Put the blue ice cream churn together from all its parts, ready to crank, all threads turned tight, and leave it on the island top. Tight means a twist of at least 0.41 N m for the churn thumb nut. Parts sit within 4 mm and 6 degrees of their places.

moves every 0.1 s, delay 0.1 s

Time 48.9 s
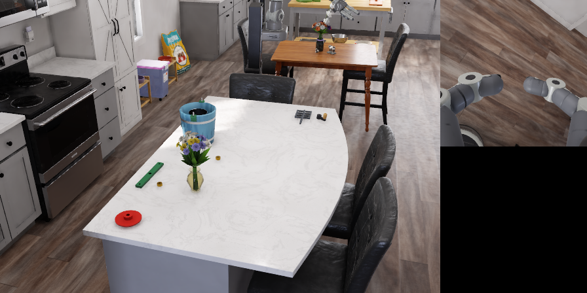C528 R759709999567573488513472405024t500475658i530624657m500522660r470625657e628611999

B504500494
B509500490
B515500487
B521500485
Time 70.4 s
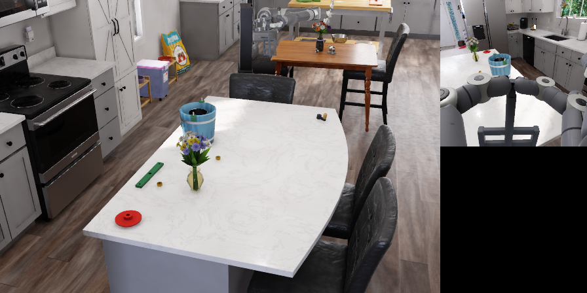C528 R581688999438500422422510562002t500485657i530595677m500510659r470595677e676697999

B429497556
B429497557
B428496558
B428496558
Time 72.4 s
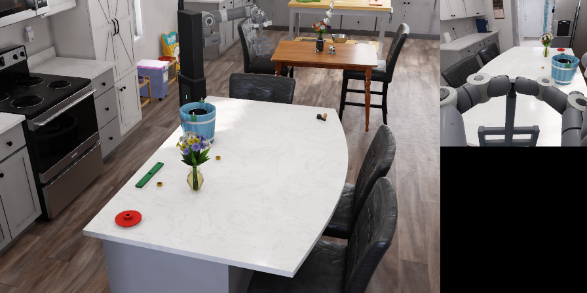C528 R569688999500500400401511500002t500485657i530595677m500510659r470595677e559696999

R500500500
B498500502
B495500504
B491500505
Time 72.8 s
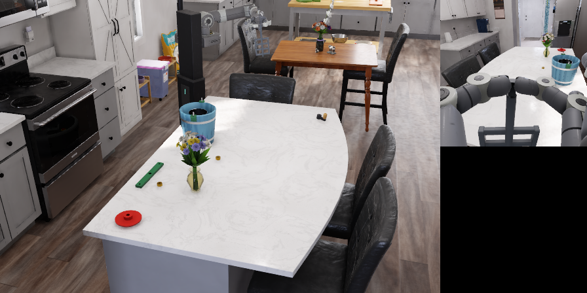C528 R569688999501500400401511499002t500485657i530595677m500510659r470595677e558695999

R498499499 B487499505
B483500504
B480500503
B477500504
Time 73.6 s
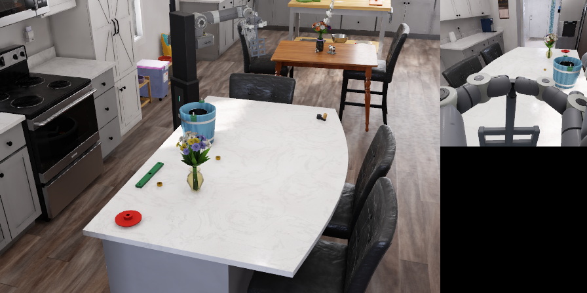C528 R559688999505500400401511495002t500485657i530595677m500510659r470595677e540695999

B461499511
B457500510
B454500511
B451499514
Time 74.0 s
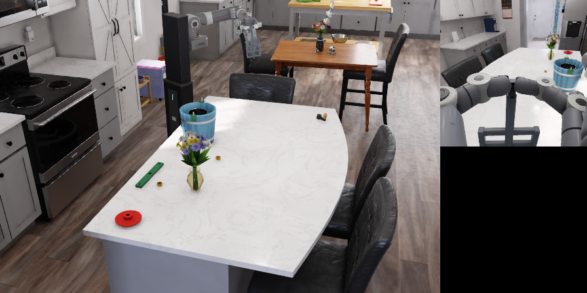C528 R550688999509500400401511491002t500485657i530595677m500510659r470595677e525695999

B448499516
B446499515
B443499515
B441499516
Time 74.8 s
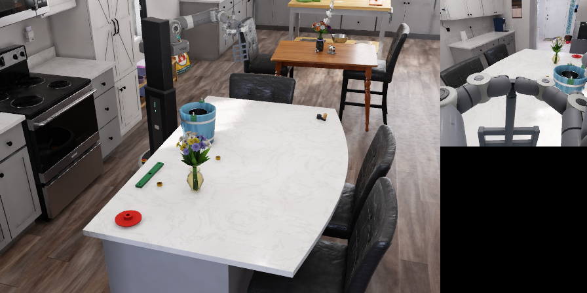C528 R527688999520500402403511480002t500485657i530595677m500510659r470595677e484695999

R500500500 B432499520
B430499521
B429499522
B427499522
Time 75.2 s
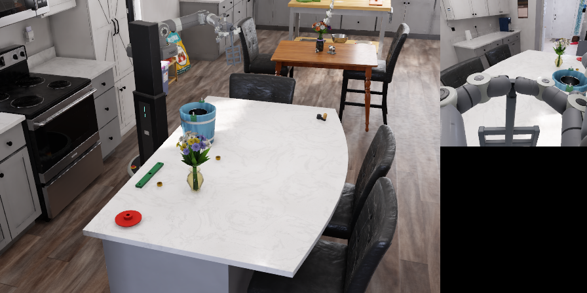C528 R515688998526500404404511474002t500485657i530595677m500510659r470595677e461696999

B427499523
B426498524
B425498524
B425499522
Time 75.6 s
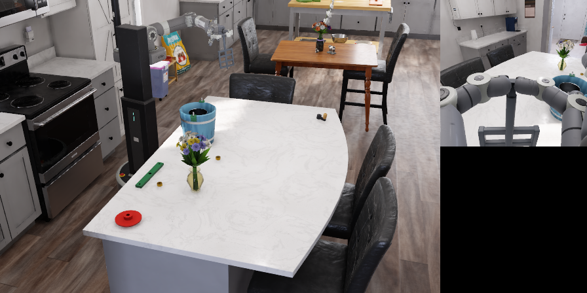C528 R503688981534500406406511467002t500485657i530595677m500510659r470595677e438696999

B425499521
B425498524
B424498525
B425498522
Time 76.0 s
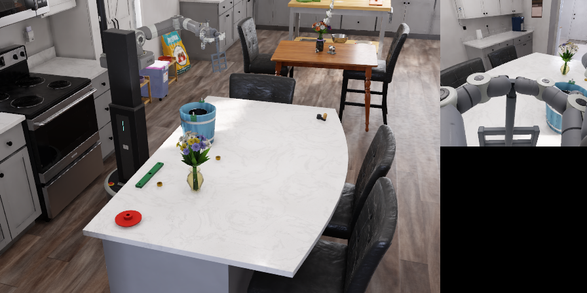C528 R492688962540500408409511460002t500485657i530595677m500510659r470595677e416696999

B425498522
B426498522
B427499521
B428499521
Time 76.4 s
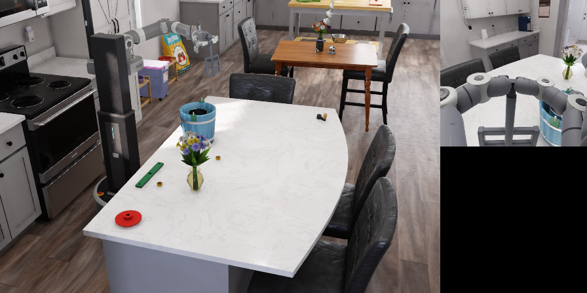C528 R482688942546500411412511454002t500485657i530595677m500510659r470595677e397696999

B429498523
B431498522
B432499519
B434499519
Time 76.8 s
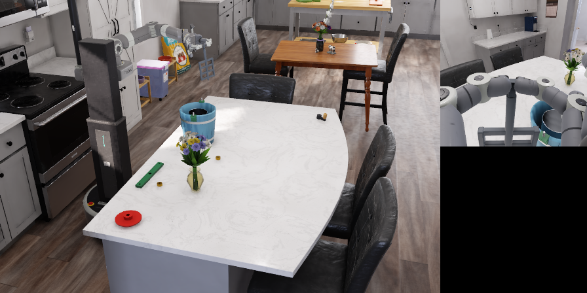C528 R475688924552500415415511448002t500485657i530595677m500510659r470595677e380696999

B435498521
B437498520
B439499517
R500500499 B442499515
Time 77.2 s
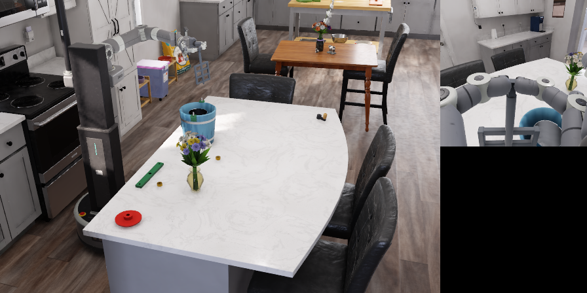C528 R469688907557500418418511443002t500485657i530595677m500510659r470595677e366696999

Rm500471477 B445499516
B447499516
B449499515
B452499514
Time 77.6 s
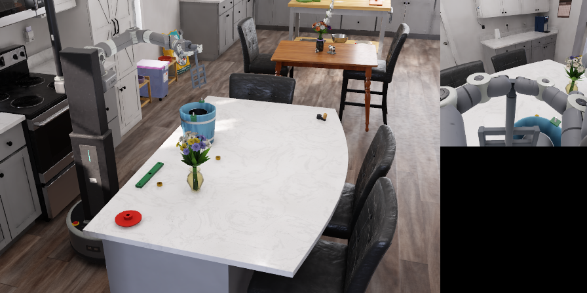C528 R465688892561500421421511439002t500485657i530595677m500510659r470595677e355695999

B455499512
B458499511
B461500510
B464500509
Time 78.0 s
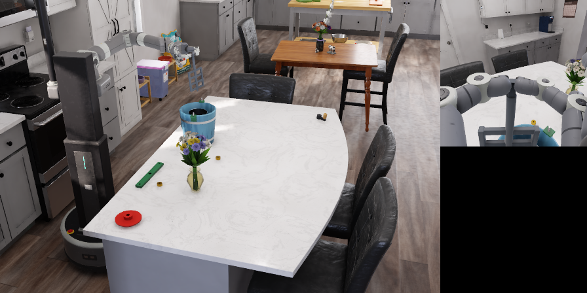C528 R462688879564500424424511436002t500485657i530595677m500510659r470595677e347695999

B467500510
B470500509
B474500507
B478500507
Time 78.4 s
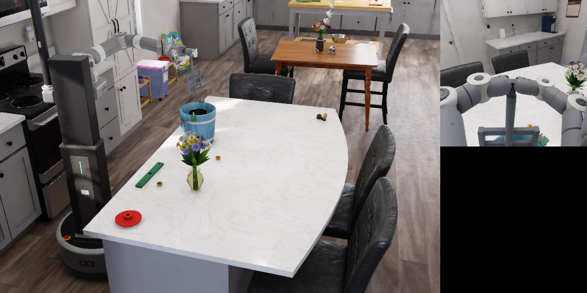C528 R461688870566500425426511434002t500485657i530595677m500510659r470595677e342695989

B481500506
B484500505
B488500505
B492500504
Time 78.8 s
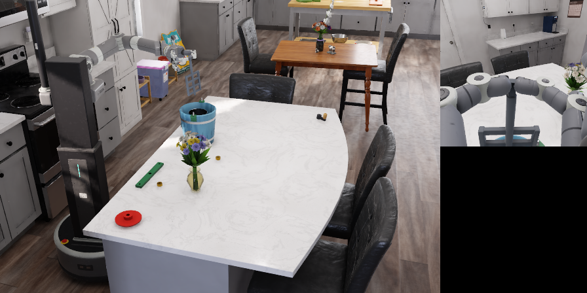C528 R460688865567500426427511433002t500485657i530595677m500510659r470595677e340695982

B496500503
hold
hold
hold
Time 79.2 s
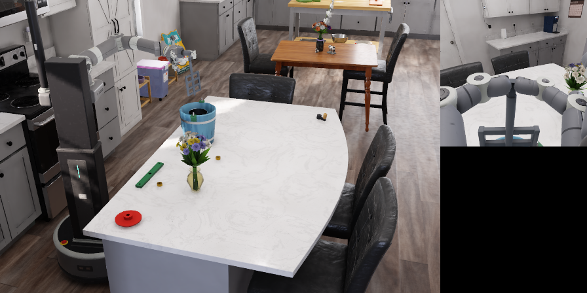C528 R460688865568500426427511433002t500485657i530595677m500510659r470595677e340695982

hold
hold
R505508500
R510518500
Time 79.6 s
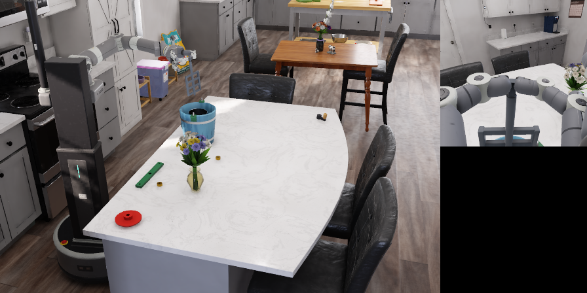C528 R461689865568500427427511433002t500485657i530595677m500510659r470595677e340697982

R512529499
R511535500
R506536500
R501535500
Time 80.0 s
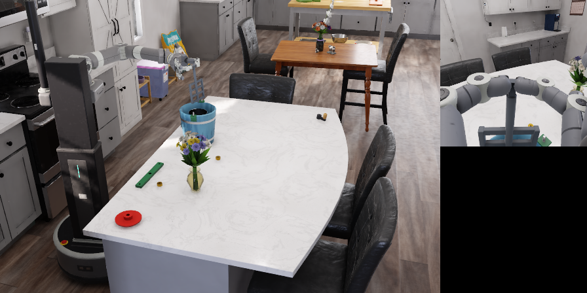C528 R465704865568500426427511433002t500485657i530595677m500510659r470595677e343714980

R499529500
R499521500
R500511499
R500503500500500501500
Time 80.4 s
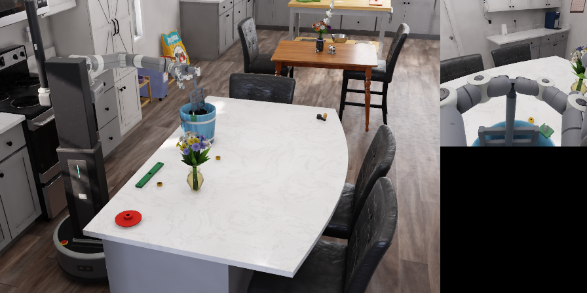C528 R465713865568500427427511433002t500485657i530595677m500510659r470595677e343723979

R500500500
hold
hold
R499500497e502482502
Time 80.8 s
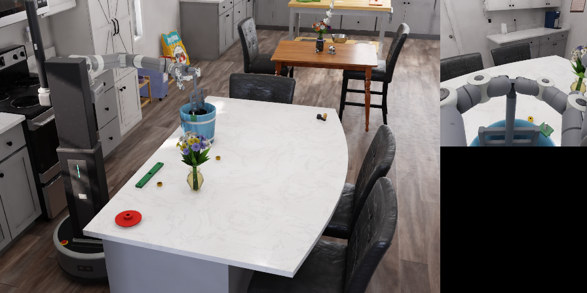C528 R465714865568501426427510433002t500485657i530595677m500510659r470595677e343723979

R498501495e503467503
R498502496e502464502
R499504499e501479500
R499505500e500496499
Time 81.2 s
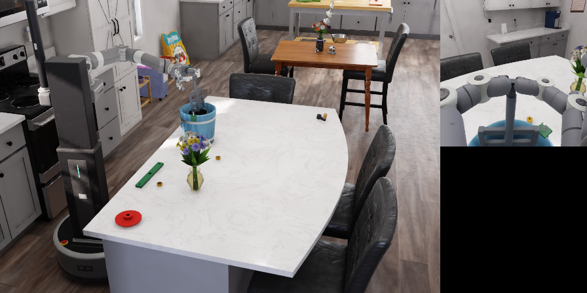C528 R465715864568501427427510432002t500485657i530595677m500510659r470595677e344710980

R500504500e499504499
R500505500e499506499
R500506499e499507499
R498504498e502489500
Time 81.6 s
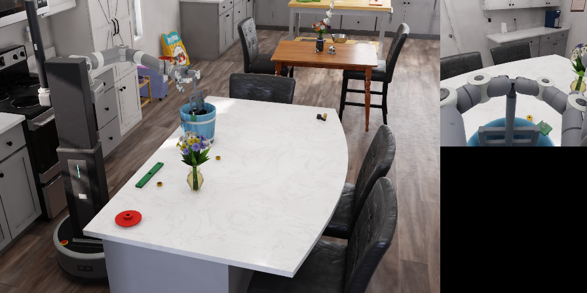C528 R465717864568501427427510432002t500485657i530595677m500510659r470595677e344713980

R497501497
R497501497
R498501498e502468499
R499502500e504474497
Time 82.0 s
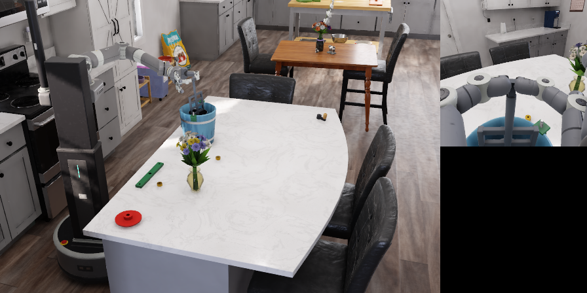C528 R463718863568501426427510433002t500485657i530595677m500510659r470595677e345703980

R500503500e501493499
R500505501e499505501
R501506501e501504500
R502503501e502498499
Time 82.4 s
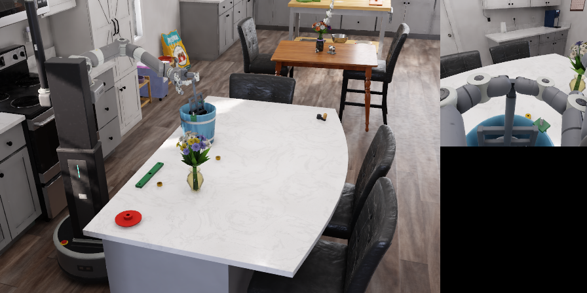C528 R464720863568501427427510433002t500485657i530595677m500510659r470595677e345702979

R501503501e500496500
Re500498500
hold
hold
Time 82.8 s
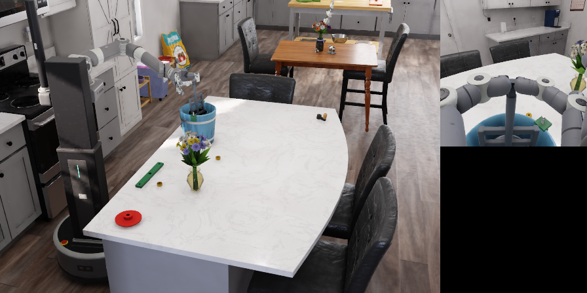C528 R464720863568501427427510433002t500485657i530595677m500510659r470595677e345701979

hold
hold
R505503504498500502500e499507501
R509507507496500505500
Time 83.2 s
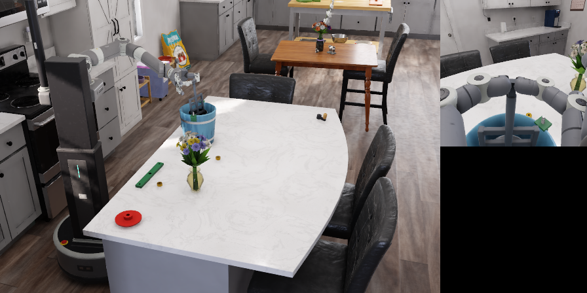C528 R465721864568501427427509432002t500485657i530595677m500510659r470595677e345702979

R510513509495500505500
R508519507495500504500
R504529504
R502534502
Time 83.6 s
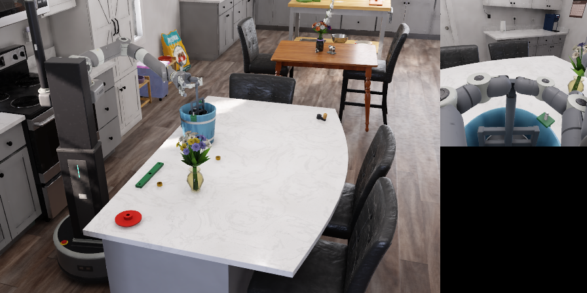C528 R468730867568500426426500432002t500485657i530595677m500510659r470595677e348702978

R500537501
R500536500
R500531500500499501500
R500525500
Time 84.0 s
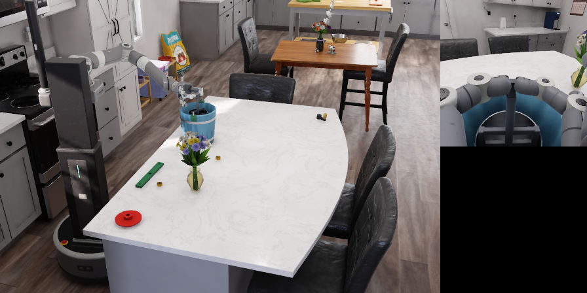C528 R468745867568500427427499432002t500485657i530595677m500510659r470595677e349712977

R499517500
R499511500
R500508500
R500507500
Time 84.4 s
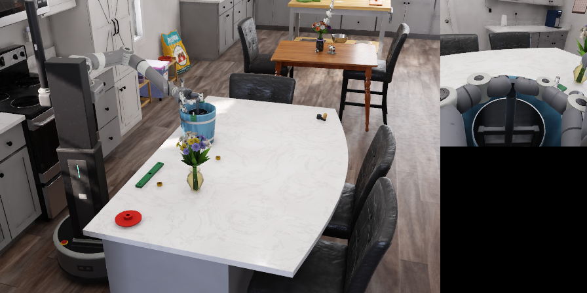C528 R468751867568500427427499432002t500485657i530595677m500510659r470595677e350716976

R500504500
hold
hold
R501500500
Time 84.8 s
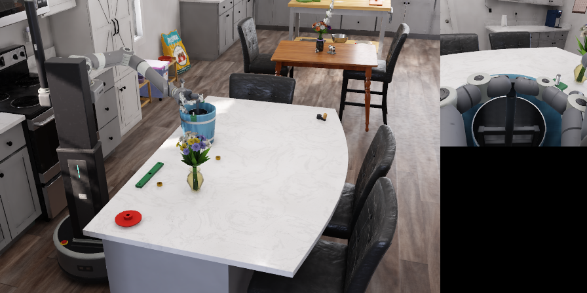C528 R468751867568500427427499432002t500485657i530595677m500510659r470595677e350716976

R500500500
hold
hold
hold
R500500500
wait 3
Rt500513494m500476483
Rt500504498m500491495
Rt500499500m500500501
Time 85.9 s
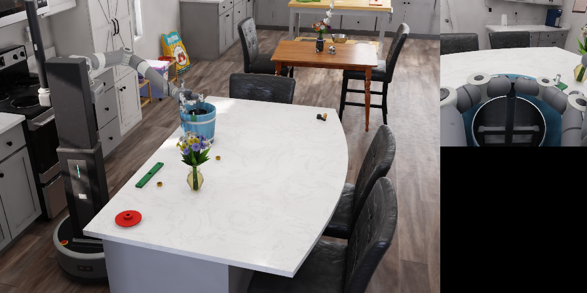C528 R468751867568500427427499432003t500484657i530595677m500511659r470595677e350716976

Rt500498500m500501500
Rt500497499m500502499
Rt500496499m500503499
Rt500489501i500515492m500513499r500515492
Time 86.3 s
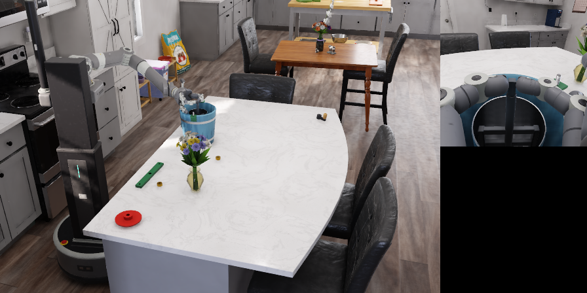C528 R468751867568500427427499432009t500481657i530595677m500514659r470595677e350716976

Rt500491501i500517491m500512500r500522487
Rt500495501i500516490m500508501r500522486
Ri500513491r500514490
Ri500511491r500509493
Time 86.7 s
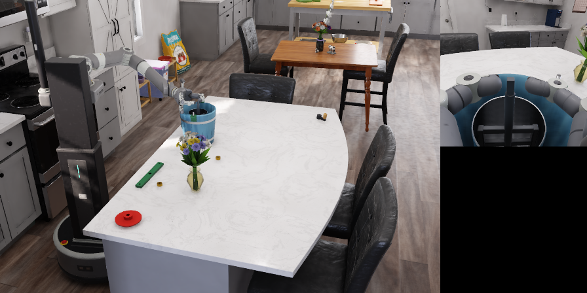C528 R468751867568500427427499432028t500473658i530614666m500525660r470619662e350716976

Ri500510492r500505495
R500499500r500503497
R500493500r500503497
R500485500i500503497
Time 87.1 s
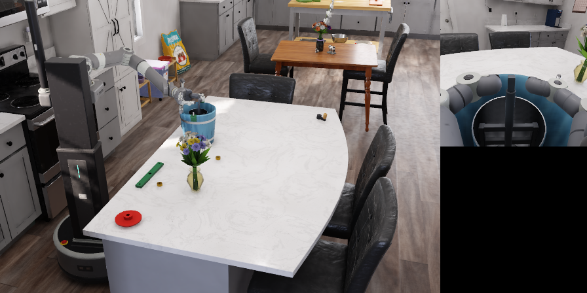C528 R468750867568500427427499432028t500473658i530623658m500525660r470621661e350716976

R500476500
R500470500
R499473500i500503497r500504496
R499479500i500504496
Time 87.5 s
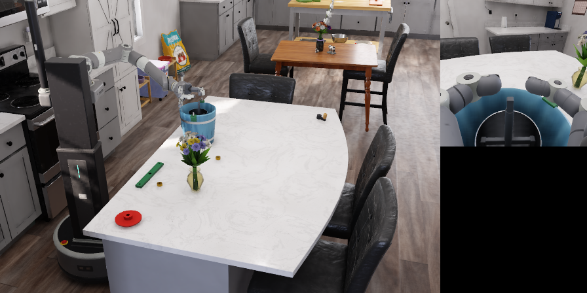C528 R468739867568501427427499432028t500473658i530622660m500525660r470622659e348709978

R500488499
hold
R500500500
hold
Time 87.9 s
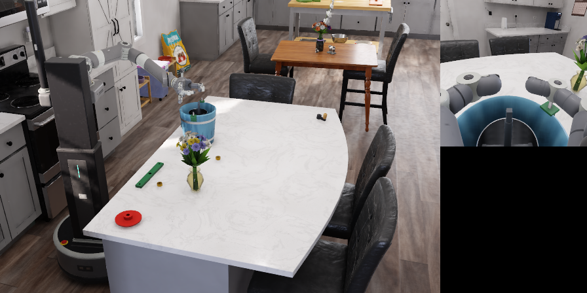C528 R468736867568500427427499432028t500473658i530622660m500525660r470622659e348707978

Ri500503497r500502497
Rt500493508i500498501m500508507r500498501
Rt500475518i500491507m500528518r500491507
Rt500452520i500480513m500550519r500483512
Rt500447511i500476513m500554509r500477513
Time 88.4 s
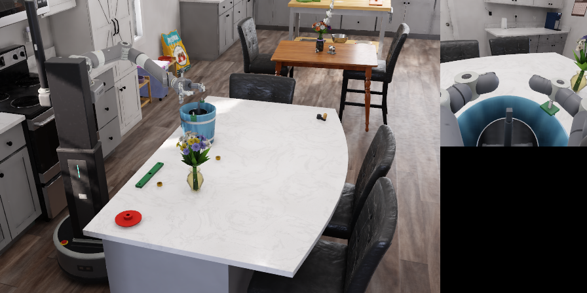C528 R468736867568500427427499432062t500458671i530612667m500544675r470612667e348707978

Rr500483508
Rt500477496m500517497
Ri500498500r500497500
hold
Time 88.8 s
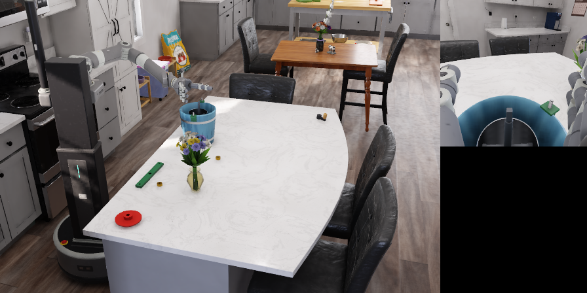C528 R468736867568500427427499432152t500411677i530591678m500589679r470591678e348707978

R500498500t500502499i500496500m500497500r500495500
R500489503502499502500t500511500i500488500m500489500r500488500
R500478506503498505500t500511500m500489500r500488500
R499471508504497508500t500510499i500490499m500490499r500489499e493466502
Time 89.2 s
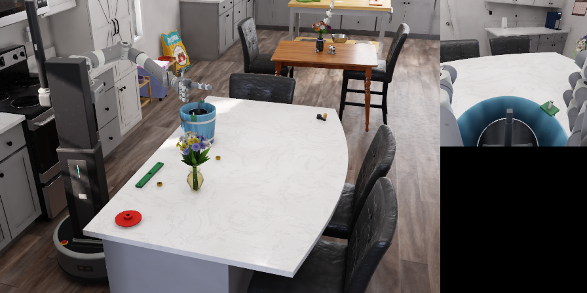C528 R468733868569503428428499431143t500416677i530582679m500582679r470581679e347703979

R499468508505496509500t500507499i500490499m500490499r500489499e492450499
R500467507505496508500t500506500i500489500m500490500r500488500e492437493
R500465507505495509500t500506500i500488500m500489500r500487500e490432487
R500462509506494509500t500507499i500488500m500488500r500487500e486432483
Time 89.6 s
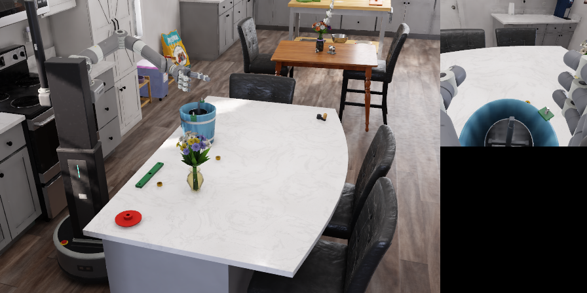C528 R468719871572517433432494427121t500425676i530569678m500569678r470567678e343678976

R499459510506494510500t500508499i500488500m500489500r500488500e483436480
R500455512506493511500t500508500i500488500m500488500r500487500e480440477
R501451514507491511500t500509500i500488500m500488500r500488500e478446475
R501451517508489512500t500510500i500488500m500488500r500488500e478452474
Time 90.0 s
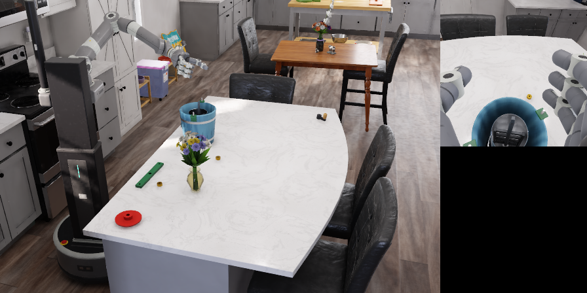C528 R468701877574534442442491419098t500433676i530553678m500555678r470551678e334652967

R500453520508488512500t500511500i500488500m500488500r500489500e480458474
R500459526508488511500t500511500i500495500m500490500r500495500e482463474
R501471533508488510500t500511500i500495500m500495500r500496500e484469474
R502492539508487510500t500511500i500496500m500496500e488474476
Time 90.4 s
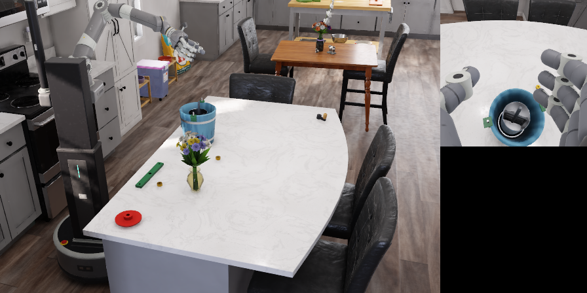C528 R468682887575553461458492409073t500445676i530542678m500541678r470540678e326636955

R502513540508486509500t500512500e493477475
R502530536508485508500t500504500i500497500m500496500r500497500
R502539529508485507500i500499500m500499500r500499500
R501544523509485506500t500503500i500499500m500499500r500499500
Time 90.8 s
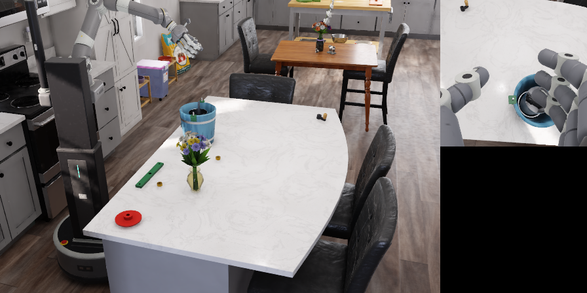C528 R468690904573566483479498402059t500455676i530538678m500538678r470538678e325626943

R500546521509486505500t500514498i500494499m500494499r500494499
R500544518508487504500t500504500i500501500m500501500r500501500e517489462
R500540516507488503500i500502500e519495471
R500531512506491501500e517498479
